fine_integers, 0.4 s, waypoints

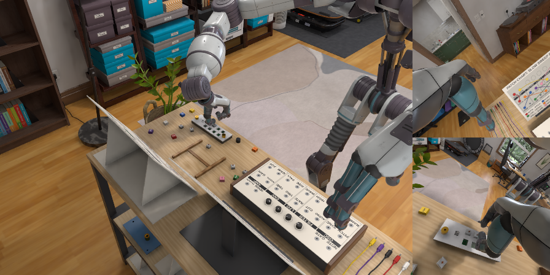R 577 -273 41, 0 0 -100, -100 -10 0, 4, tips 24 40 133, 26 76 136, 9 54 93. L 771 488 483, 0 0 -100, -100 0 0, 119, tips 22 14 152, 30 -130 154, 6 -130 154. Base. Camera 1186 668 936, -38 -65 -66, -86 52 -1
57736,-27269,4060,23253,-21115,92,414,2397,4036,13321,2632,7604,13591,892,5377,9254,77112,48767,48259,22193,-22219,12,11900,2151,1354,15194,2992,-12968,15357,582,-13017,15447,0,0,0

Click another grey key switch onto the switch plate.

57072,-27733,2287,23160,-21216,92,459,2386,4022,13364,2608,7601,13581,891,5415,9229,77072,48735,48288,22198,-22221,7,11900,2151,1354,15194,2992,-12968,15357,582,-13017,15446,-3,3,-2
